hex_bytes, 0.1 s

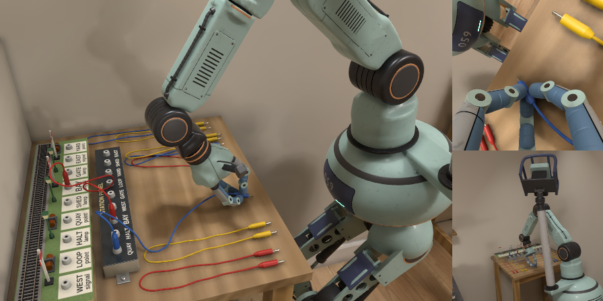R 28 589 722, 52 83 20, -77 56 -29, 7, tips 0 -10 145, 10 5 146, -11 5 146. Base. Camera 612, 0 55 83, 100 0 0

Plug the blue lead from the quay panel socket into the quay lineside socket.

80A7D97F372B8107F7FFF800800800800800800800800800800800800
